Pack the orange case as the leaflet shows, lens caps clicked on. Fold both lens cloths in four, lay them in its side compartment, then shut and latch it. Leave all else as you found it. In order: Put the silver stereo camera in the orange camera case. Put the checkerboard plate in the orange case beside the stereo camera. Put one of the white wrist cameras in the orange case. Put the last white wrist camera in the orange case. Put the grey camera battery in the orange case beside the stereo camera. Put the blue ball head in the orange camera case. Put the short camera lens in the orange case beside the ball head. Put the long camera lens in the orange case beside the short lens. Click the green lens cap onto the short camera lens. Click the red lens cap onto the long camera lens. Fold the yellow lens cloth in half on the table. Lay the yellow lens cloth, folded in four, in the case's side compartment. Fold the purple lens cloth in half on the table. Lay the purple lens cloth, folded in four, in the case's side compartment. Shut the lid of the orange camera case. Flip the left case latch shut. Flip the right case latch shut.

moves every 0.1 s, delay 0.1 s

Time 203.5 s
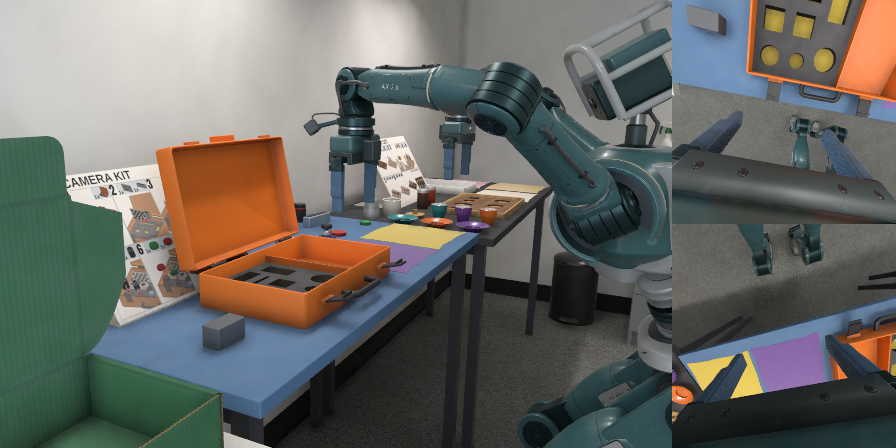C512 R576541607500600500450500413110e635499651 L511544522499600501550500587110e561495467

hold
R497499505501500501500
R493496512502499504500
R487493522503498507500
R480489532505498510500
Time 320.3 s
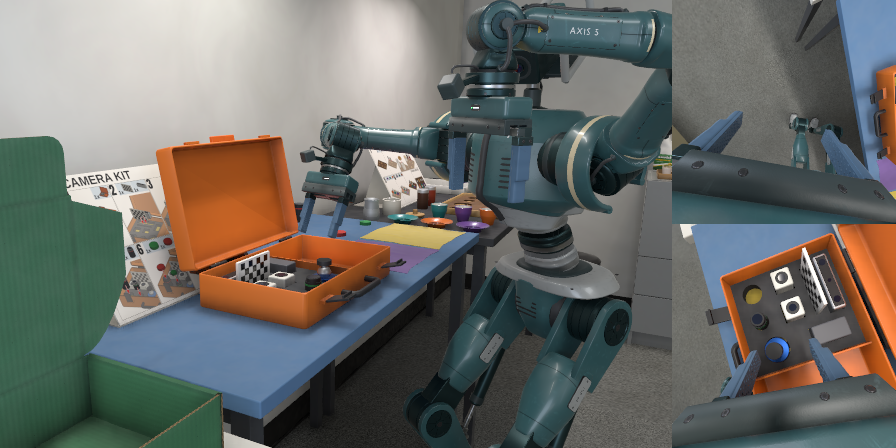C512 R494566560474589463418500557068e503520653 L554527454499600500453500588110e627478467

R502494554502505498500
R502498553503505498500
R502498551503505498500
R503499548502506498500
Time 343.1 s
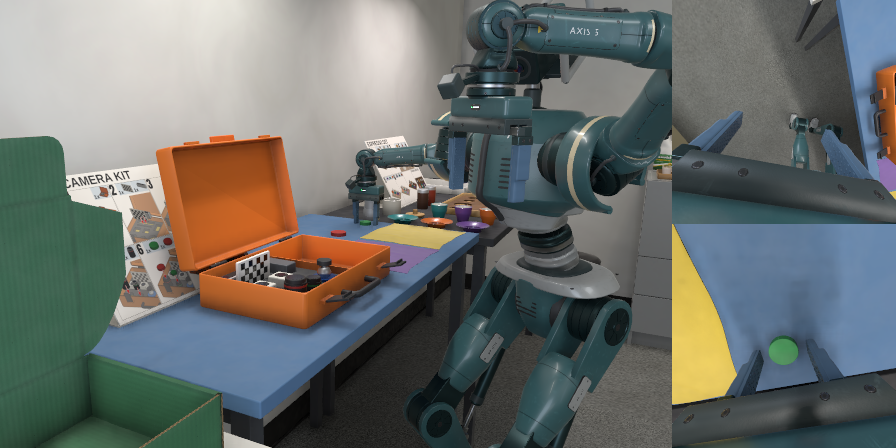C512 R526598734500600500411500546060e595534705 L553526454499600500453500588110e627478467

hold
hold
R499500498
R498499497500501501500
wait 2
R500500500500500500492
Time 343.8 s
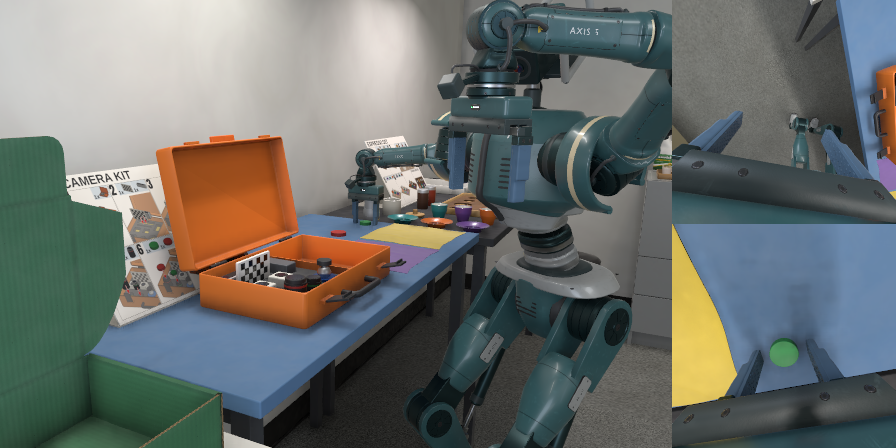C512 R526598733499600500411500546060e595534705 L553526454499600500453500588110e627478467

hold
hold
R500501500500500500492
hold
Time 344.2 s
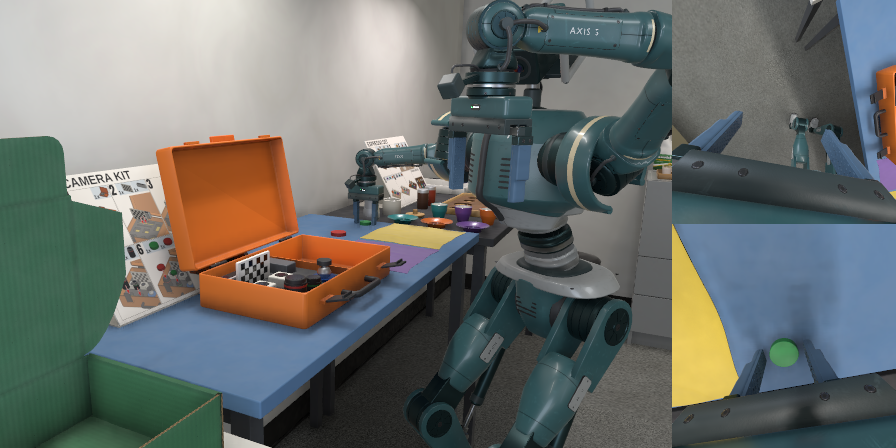C512 R526598733499600500411500546052e595534705 L553526454499600500453500588110e627478467

R500500500500500500492
hold
R500500500500500500492
hold
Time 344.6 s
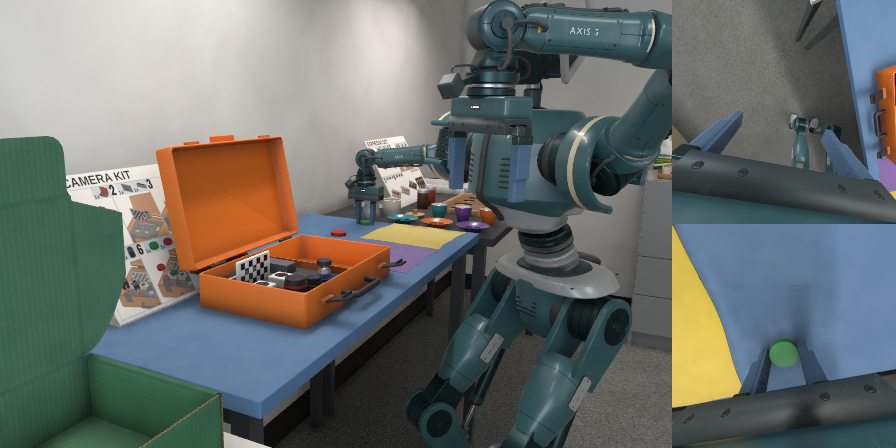C512 R526598733499600500411500546037e595534705 L553526454499600500453500588110e627478467

hold
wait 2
R499491500
R499481498
R499472495
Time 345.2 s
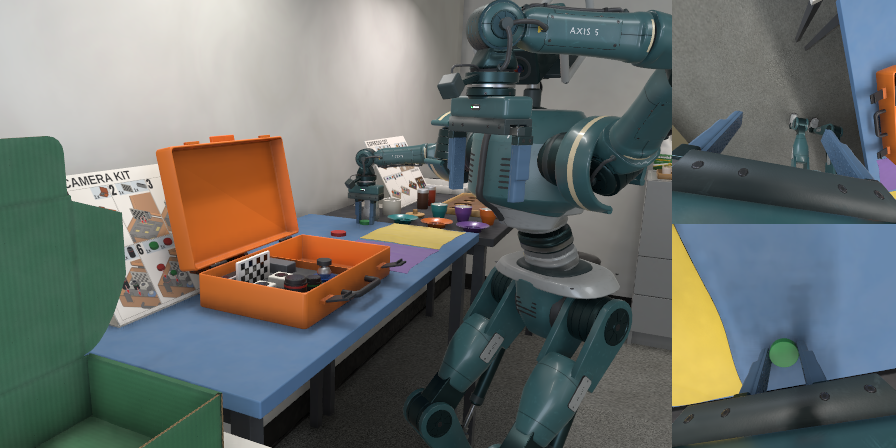C512 R526596733499600500411499546037e595534705 L553526454499600500453500588110e627478467

R498468492e503491500
R497474487e502494500
R494482481e501496500
R490486473e497497501
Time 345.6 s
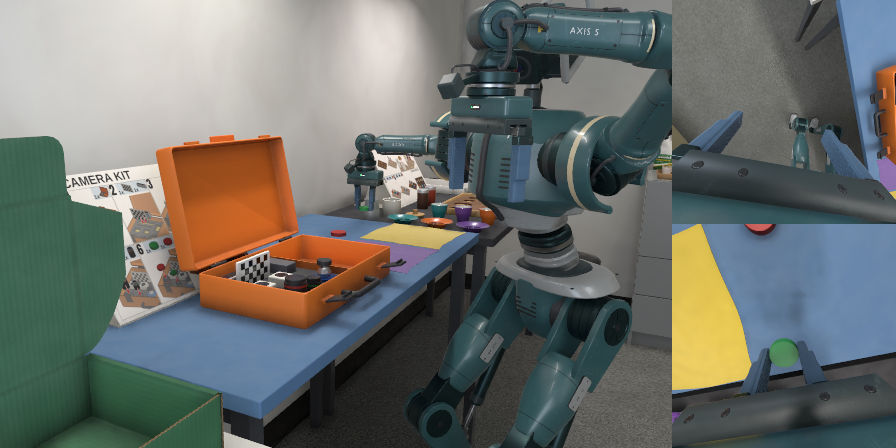C512 R525584730499600500411499546037e596530705 L553526454499600500453500588110e627478467

R487488465e496500501
R485490459
R483491455
R483492452
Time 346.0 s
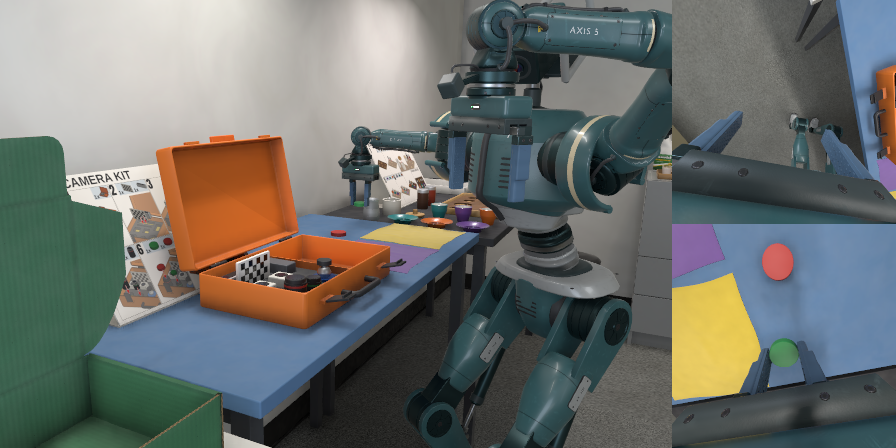C512 R520578715500600501411499546037e594529706 L553526454499600500453500588110e627478467

R482493451e482499504
R483494451e478501504
R484494452e474501503 Le500499500
R486493455e473500502
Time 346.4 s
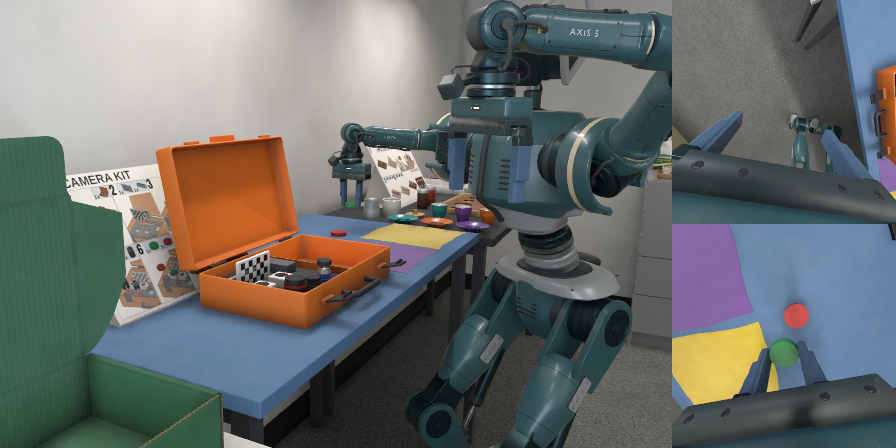C512 R513575693500600501411499546037e586528708 L553526454499600500453500588110e627479467

R487493457e471496501
R489493457e470497500
R489493458e467498498
R490492458e467497497
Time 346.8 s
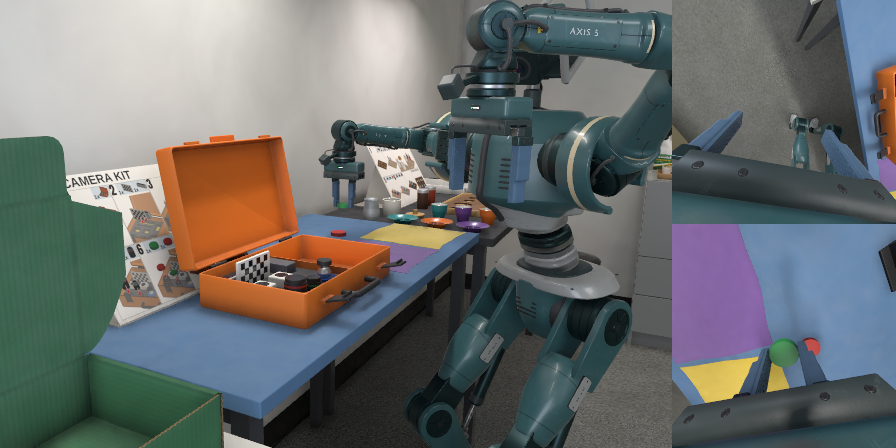C512 R508572673500600501411500546037e573527708 L553526454499600500453500588110e627478467

R491493457e465497495
R491493457e462497492
R492493457
R493494457
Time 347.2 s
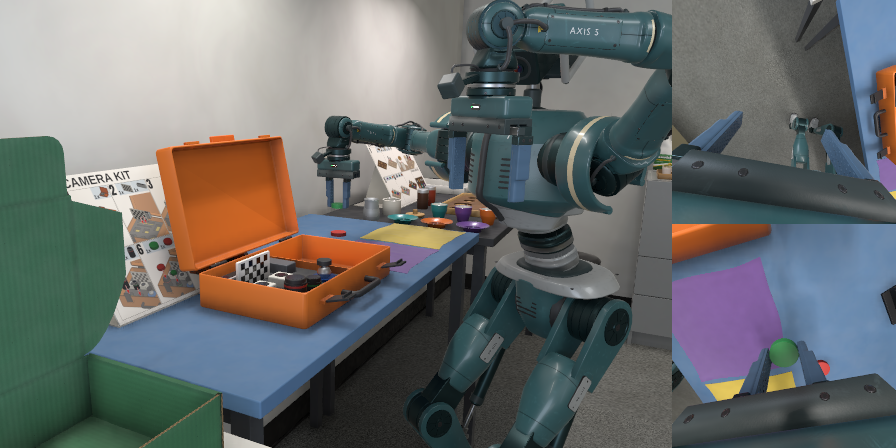C512 R504569654500600500411500546037e557526705 L553526454499600500453500588110e627478467

R493494456
R494495456
R494496456500500500500
R494496456
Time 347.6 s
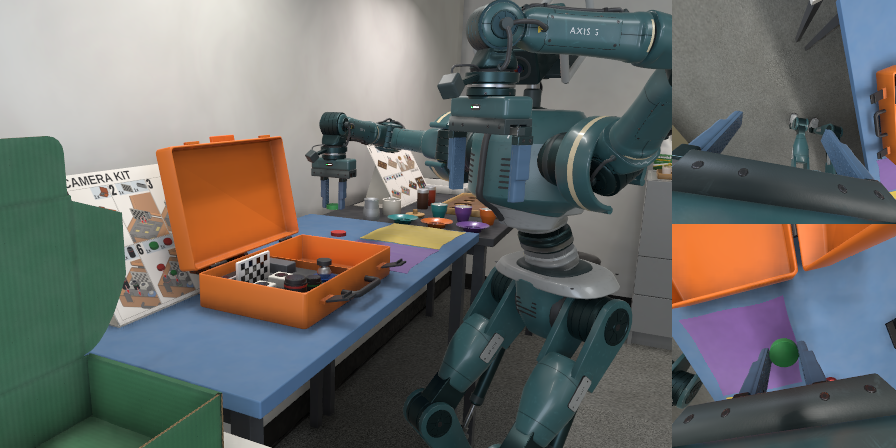C512 R501566635500600500411500546037e539524698 L553526454499600500453500588110e627478467

R493497456
R494499457
R494500457e469493469
R494500457
